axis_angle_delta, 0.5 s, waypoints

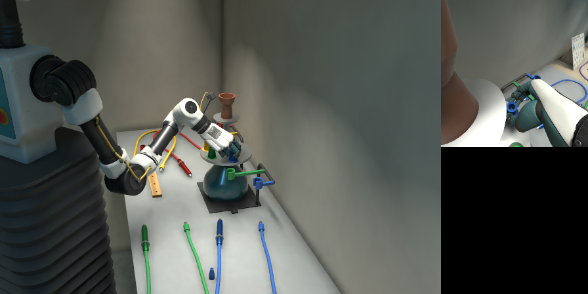R 472 -419 226, 52 -13 -84, -25 -97 -1, 20, tips 16 29 124, 24 64 125, 6 63 125, -10 43 56, -22 42 51. Base. Camera -749 -1050 922, 78 44 -44, 49 -87 1

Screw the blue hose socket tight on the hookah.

position: 0.0 -0.4 0.0; rotation: 0.00 -0.01 1.00 36.5; gripper: 2.5; thumb: 0.0 -0.2 0.0; index: 0.0 0.2 0.0; middle: 0.0 0.2 0.0; ring: 0.0 -0.1 0.0; little: 0.0 0.0 0.0
base: 0.0 0.0 0.0
